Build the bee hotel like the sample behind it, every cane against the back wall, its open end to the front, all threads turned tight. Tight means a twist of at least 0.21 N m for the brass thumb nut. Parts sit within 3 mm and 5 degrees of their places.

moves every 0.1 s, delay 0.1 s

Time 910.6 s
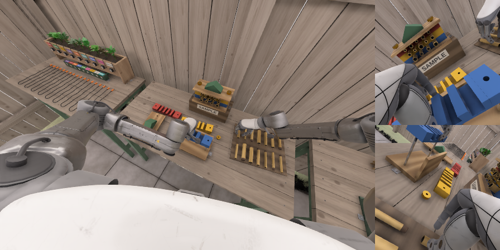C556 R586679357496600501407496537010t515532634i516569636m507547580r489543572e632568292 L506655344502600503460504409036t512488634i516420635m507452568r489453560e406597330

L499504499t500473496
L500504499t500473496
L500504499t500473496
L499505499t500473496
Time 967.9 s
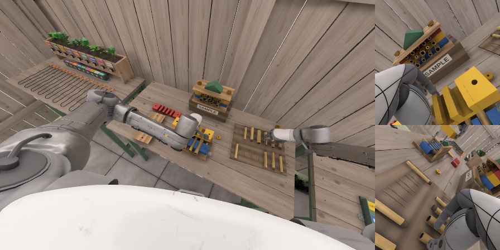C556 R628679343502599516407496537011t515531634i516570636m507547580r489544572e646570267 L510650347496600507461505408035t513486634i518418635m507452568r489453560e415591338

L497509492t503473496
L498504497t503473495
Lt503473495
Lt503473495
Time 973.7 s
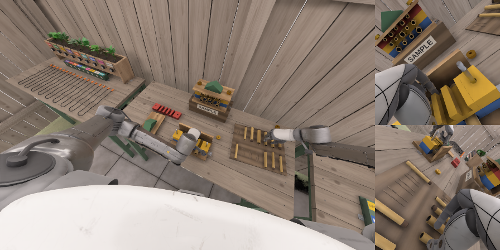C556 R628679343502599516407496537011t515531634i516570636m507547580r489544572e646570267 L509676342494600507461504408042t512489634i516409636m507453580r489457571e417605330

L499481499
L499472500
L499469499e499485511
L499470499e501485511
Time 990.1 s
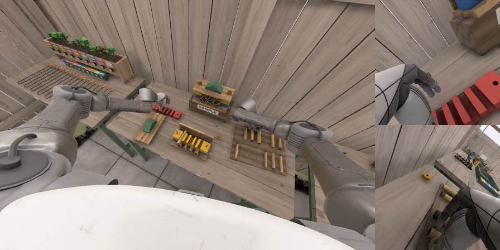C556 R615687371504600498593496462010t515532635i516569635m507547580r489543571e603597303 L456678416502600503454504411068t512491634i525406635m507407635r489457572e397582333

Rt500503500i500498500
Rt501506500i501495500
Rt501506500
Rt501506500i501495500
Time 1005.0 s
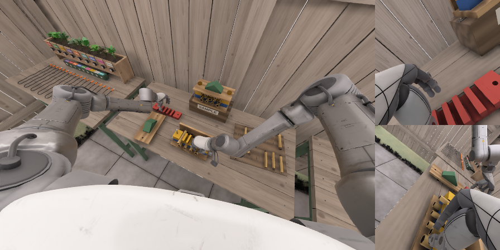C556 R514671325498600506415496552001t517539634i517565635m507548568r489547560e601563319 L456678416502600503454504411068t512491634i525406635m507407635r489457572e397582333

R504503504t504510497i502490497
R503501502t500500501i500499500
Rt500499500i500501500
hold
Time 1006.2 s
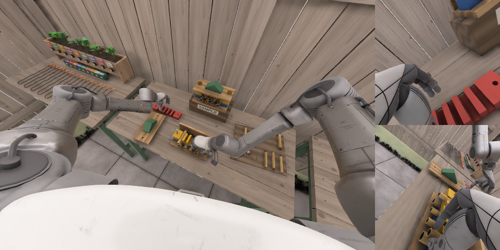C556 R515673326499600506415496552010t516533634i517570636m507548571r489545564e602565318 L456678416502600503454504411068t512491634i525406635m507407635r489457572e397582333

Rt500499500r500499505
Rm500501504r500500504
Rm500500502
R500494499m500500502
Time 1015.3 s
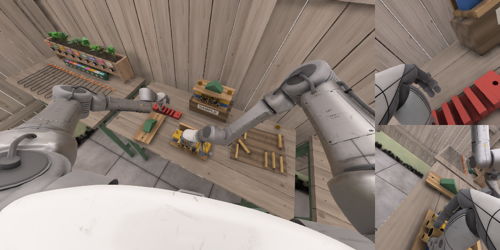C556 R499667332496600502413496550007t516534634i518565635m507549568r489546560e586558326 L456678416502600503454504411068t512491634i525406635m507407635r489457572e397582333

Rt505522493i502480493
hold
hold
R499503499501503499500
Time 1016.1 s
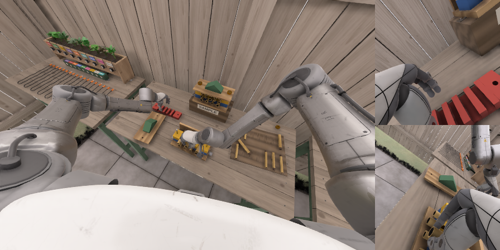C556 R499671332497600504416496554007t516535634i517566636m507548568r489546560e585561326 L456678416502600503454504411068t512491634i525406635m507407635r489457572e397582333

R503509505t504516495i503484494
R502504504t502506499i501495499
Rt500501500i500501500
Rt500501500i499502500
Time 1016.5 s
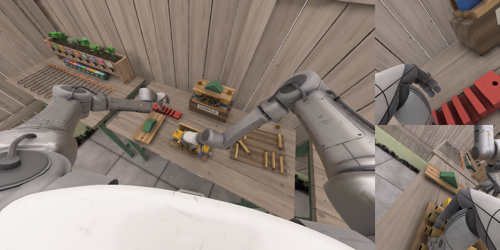C556 R500675334498600504416496554008t516533634i517565635m507548568r489546560e585565325 L456678416502600503454504411068t512491634i525406635m507407635r489457572e397582333

Rt500501499
Rt500501499i499502500
Rt500499499i500504500
Rt500498499i500504500
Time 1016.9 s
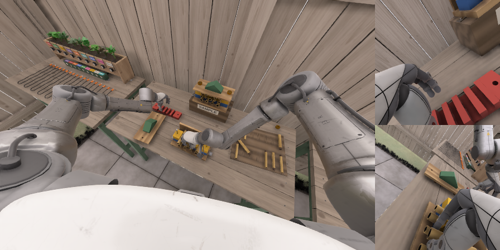C556 R500675334498600504416496554011t515530634i516567636m507548568r489546560e586565325 L456678416502600503454504411068t512491634i525406635m507407635r489457572e397582333

hold
hold
hold
Rt500501501i500501500m500499503r500499503
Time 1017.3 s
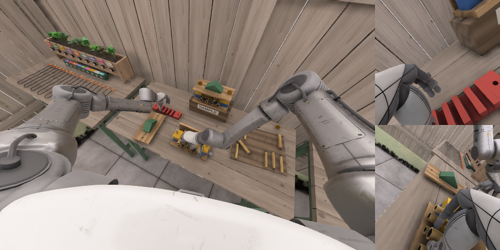C556 R500675334498600504416496554015t515529633i516571636m507548568r489546560e586565325 L456678416502600503454504411068t512491634i525406635m507407635r489457572e397582333

Rm500497505r500499506
Rm500499508r500499507
Rm500501505r500499506
Rm500501504r500498504
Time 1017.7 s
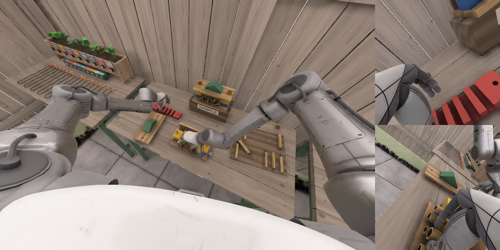C556 R500675334498600504416496554014t515529634i517573636m507546573r489545565e586565325 L456678416502600503454504411068t512491634i525406635m507407635r489457572e397582333

Rm500500502
Rm500500502
R500499498m500500502
hold
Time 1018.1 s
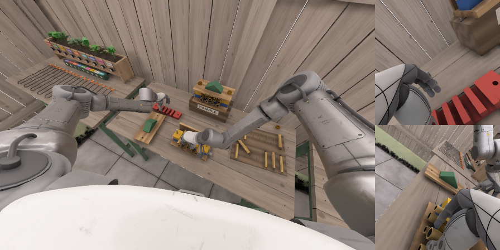C556 R500675334498600504416496554014t515529634i517573636m507547577r489543569e586565325 L456678416502600503454504411068t512491634i525406635m507407635r489457572e397582333

hold
R500499499
hold
R500494499
R501485499
R501477499
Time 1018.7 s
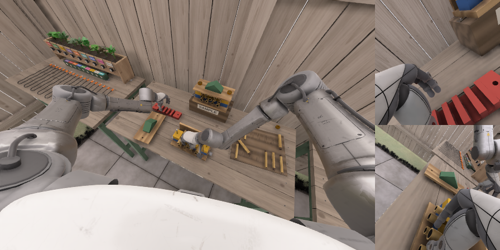C556 R500674334498600504416496554015t515529634i517573636m507547578r489543569e585564325 L456678416502600503454504411068t512491634i525406635m507407635r489457572e397582333

R501475498e499475504
R500480499m500500501r500500501e499480503
R500490499m500500502r500500502e498489502
Re501499500
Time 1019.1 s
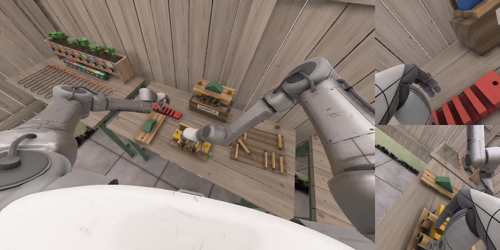C556 R500665334498600505416495554014t515529634i517573636m507547578r489543569e585556326 L456678416502600503454504411068t512491634i525406635m507407635r489457572e397582333

hold
hold
hold
Rt500499500i500501500
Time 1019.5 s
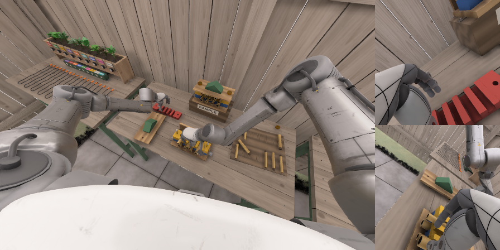C556 R500665334498600504416496554014t515529634i517573636m507547580r489543571e585555326 L456678416502600503454504411068t512491634i525406635m507407635r489457572e397582333

Rt498491502i499511502
Rt496477502i499526502
R501499499t495467499i500533499
Rt495469497i500528496
hold
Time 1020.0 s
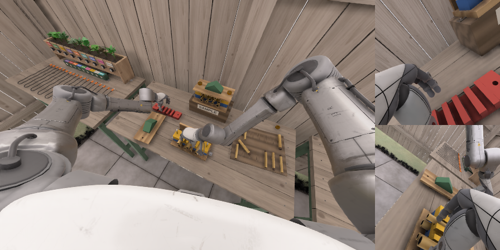C556 R500665334498600504416496554046t512509636i516596638m507547580r489543571e585555326 L456678416502600503454504411068t512491634i525406635m507407635r489457572e397582333

hold
hold
hold
hold
hold
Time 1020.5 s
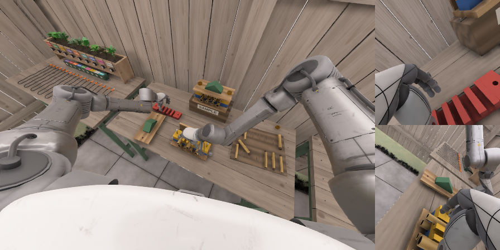C556 R500665334498600504416496554074t509490633i516612634m507547580r489543571e585555326 L456678416502600503454504411068t512491634i525406635m507407635r489457572e397582333

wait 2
R500489498
R500478497t500502501i500498501
R501474494t500501501i500499501
R504476490t500504501i500496502e501477501
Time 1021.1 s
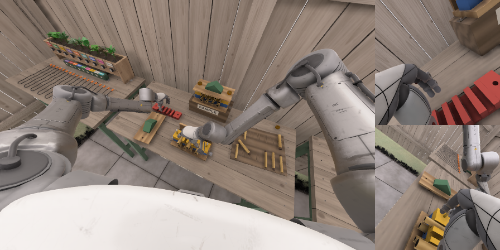C556 R500659333498600505416496554073t509490633i516612634m507547580r489543571e586552326 L456678416502600503454504411068t512491634i525406635m507407635r489457572e397582333

R509485491i500497501
R514493496t500501500
R517498499t500502500i500497500
R518499499499499500500t500503500i500496500
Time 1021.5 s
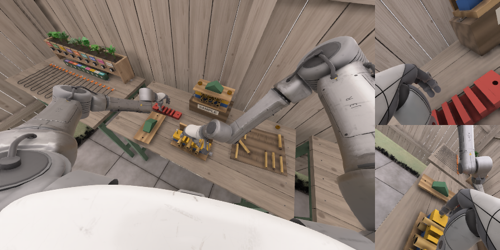C556 R504654331498600505416496554069t509493634i516608635m507547580r489543571e588545326 L457678416502600503454504411068t512491634i525406635m507407635r489457572e397582333

R518499498t501507500i500496500
R517499498t499499500i500499500
R517499498t499504501i500492502m500500499r500500499
R518499499500499500500t499494499i500498500m500500501r500500501
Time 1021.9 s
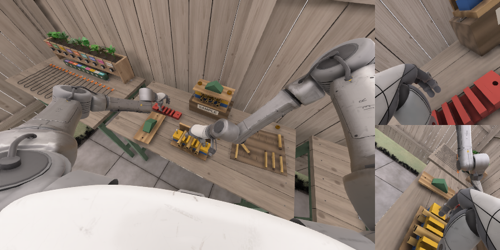C556 R511654331498600504416496553063t510497635i516604636m507547580r489543571e596545323 L456678416502600503454504411068t512491634i525406635m507407635r489457572e397582333

R518499499t500500499i500498499e516498493
R518499499t500503499i500500499m500500501r500500501
R517499498t501508499i500498499
R517500498t501510500i500495500
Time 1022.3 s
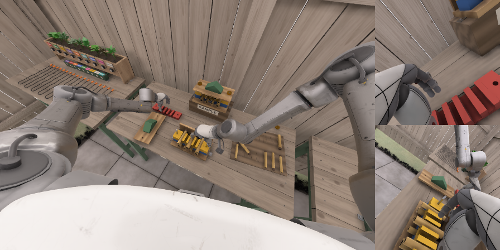C556 R518654331498600504415496553059t510498634i516600636m507547580r489543572e602544320 L456678416502600503454504411068t512491634i525406635m507407635r489457572e397582333

R517499499500499500500t502510498
R517499499t502510495i500495498
R518499499i500495497
R518499499t501504496i500495495
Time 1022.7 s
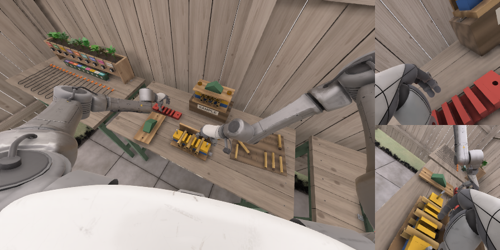C556 R525654331497600504415496552043t512511631i516594634m507547580r489543572e610545316 L456678416502600503454504411068t512491634i525406635m507407635r489457572e397582333

R517499499500499499500t501504495i500495495
R517499498t501504495i500496495
R517499499t501504495i500495495
R517499498t501503497i500495495e514500489
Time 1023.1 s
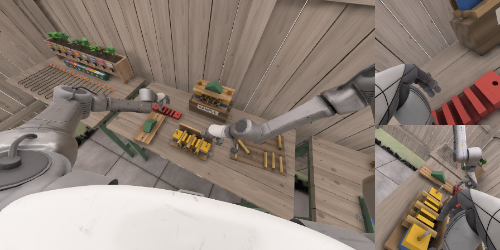C556 R532654331498600504414497551034t514516625i516587628m507547580r489543572e616544312 L456678416502600503454504411068t512491634i525406635m507407635r489457572e397582333

R517499499500499500500i500495496e515499489
R517499499t501503499i501496498e514501488
R517499499t501506499i500496499e515502487
R517499499t501508500i500495500e514502487
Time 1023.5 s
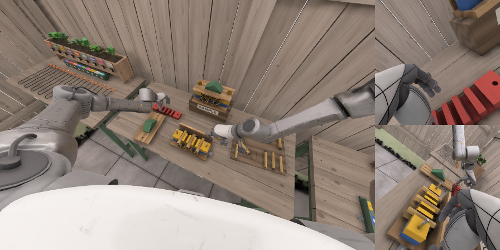C556 R539654331498600504414497550029t515519622i517581624m507547580r489543572e622543307 L456678416502600503454504411068t512491634i525406635m507407635r489457572e397582333

R517499499t501508500i500495500e515501487
R517499499500499500500t501507500i501495500e515502486
R519500498t501503500i501495500e516503484
R522504496499499500500t501504500i501495500
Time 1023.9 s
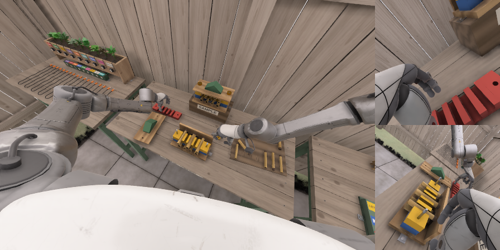C556 R546654331498600504413497549016t516528622i517575624m507547580r489543572e628544301 L456678416502600503454504411068t512491634i525406635m507407635r489457572e397582333

R529510493499497500500t501504500i501495500
R537517490499495499500t500502500i500498500
R544526485499494499500t500505499i500495499m500500499r500500499
R546534483498493499500t500501500i499499500m500501500
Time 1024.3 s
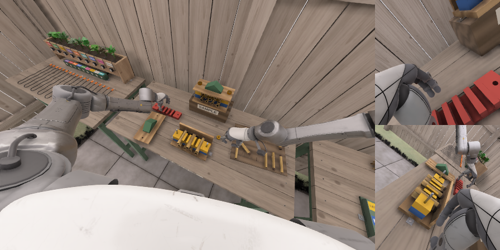C556 R559658328499600502411498545011t517532622i518570624m507547580r489543572e637548290 L456678416502600503454504411068t512491634i525406635m507407635r489457572e397582333

R541542483498494499500t500503499i500497499
R530544487499495499500t500499500i500500501m500500501
R516538492
R505529497
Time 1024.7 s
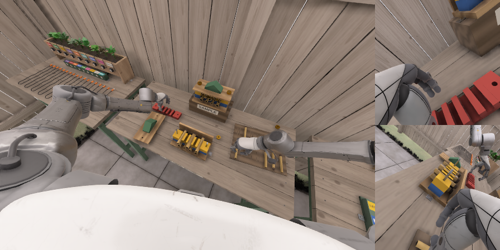C556 R574676322500600500407500537008t517534622i518568624m507547580r489543571e644565274 L456677417502600503454504411068t512491634i525406635m507407635r489457572e396582333

R500516499
hold
hold
hold
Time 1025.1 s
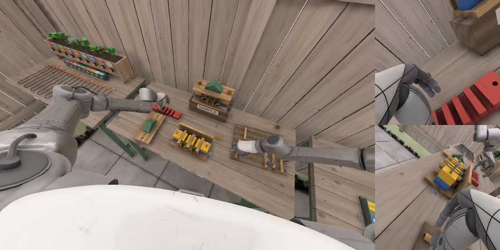C556 R574682322500600500407500537009t517533622i518569624m507547581r489543571e643572271 L456678417502600503454504411068t512491634i525406635m507407635r489457572e397582333

hold
hold
R499499500
hold
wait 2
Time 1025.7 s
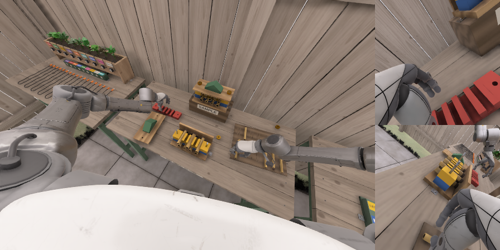C556 R574682322500600500407500538009t517533622i518569624m507547581r489543571e643572272 L456678417502600503454504411068t512491634i525406635m507407635r489457572e396582333

R501506498500499500500
R502514497
R501518497
R500517498
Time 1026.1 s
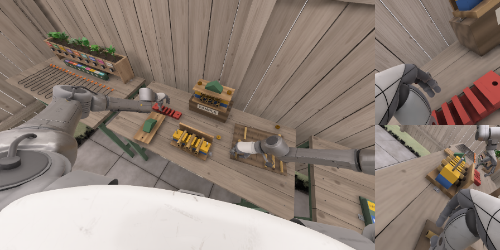C556 R575685322500600500407500537009t517533622i518569624m507547581r489543571e643575271 L456678417502600503454504411068t512491634i525406635m507407635r489457572e396582333

R500511499
hold
hold
Rt500501500i500497499
Rt501504500i501494499
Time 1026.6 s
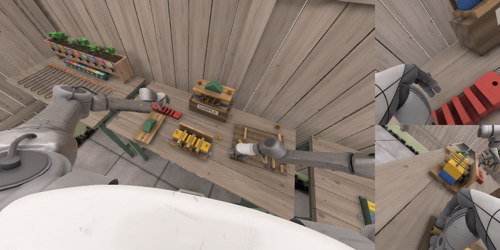C556 R575689321500600500407500537009t517533622i518569624m507547581r489543571e642579270 L456678417502600503454504411068t512491634i525406635m507407635r489457572e396582333

Ri501494500
Rt501504500i501495500
Rt500504500i500495500
Rt500504501i500495500
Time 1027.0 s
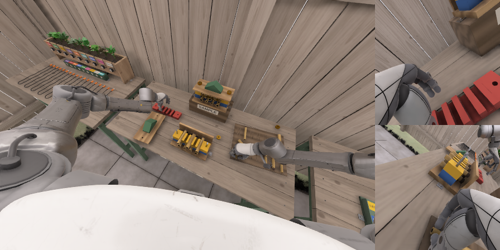C556 R575689322500600500407500537002t517537622i519563624m507547581r489543571e642579270 L456678417502600503454504411068t512491634i525406635m507407635r489457572e396582333

Rt500499500i500499499
Rt500503499i501496498m500500499
Rt500507497i501493496m500500496r500500497
Rt501510496i502491495
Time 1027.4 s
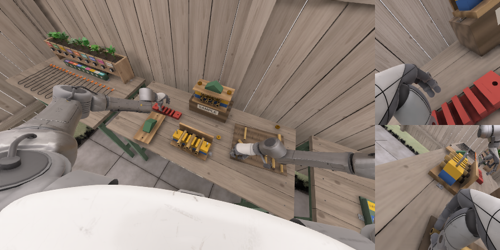C556 R575689322500600500407500537000t517537622i519561624m507547580r489543571e642579270 L456678417502600503454504411068t512491634i525406635m507407635r489457572e396582333

Rt501509497m500500496r500500497
Rt501510497i502491496m500500497r500500497
Rt501510497m500500497r500500497
Rt501510497m500500497r500500497
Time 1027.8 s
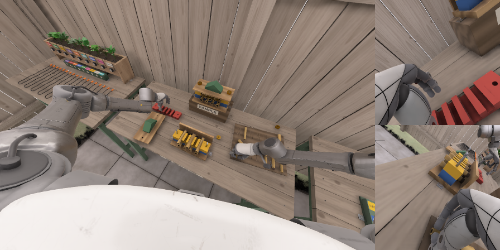C556 R575689322500600500407500537000t518538622i520560623m507547576r489543567e642579270 L456678417502600503454504411068t512491634i525406635m507407635r489457572e396582333

Rt501510496m500500497r500501497
R499498499
R499488499t501510496m500500497r500501497
R498476499
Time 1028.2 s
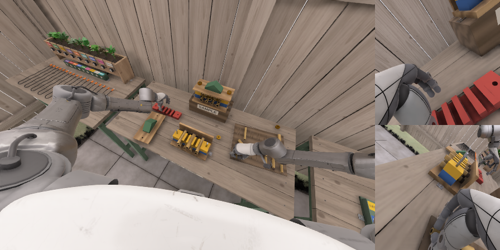C556 R575689321500600500407500537000t518538622i520561624m507547572r489544563e642579270 L456678417502600503454504411068t512491634i525406635m507407635r489457572e396582333

R493461500500501500500t501510496m500500497r500501498
R483451501500502500500
R470447503500504500500t501510496m500501498r500502499
R458450504500505500500
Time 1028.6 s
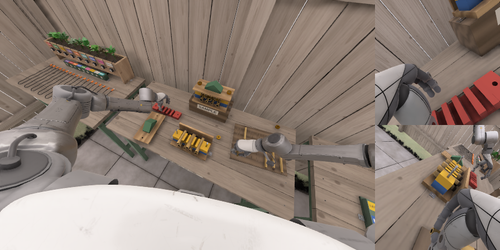C556 R571675322500600501408500538000t518538622i520561624m507547569r489545561e644566275 L456677417502600503454504411068t512491634i525406635m507407635r489457572e396582333

R449456506499505500500
R444463507499504500500
R441472509500504500500
R438481510500503500500e445477555
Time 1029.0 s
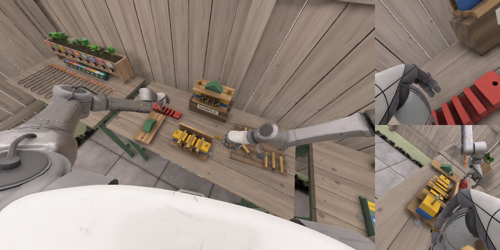C556 R552657324500600500411500545000t518538622i520561624m507548568r489547560e633545295 L456678417502600503454504411068t512491634i525406635m507407635r489457572e397582333

R436489510e438485552
R435494511500501500500e437492545
R434497512e435498538
R435498512501501501500e435501531
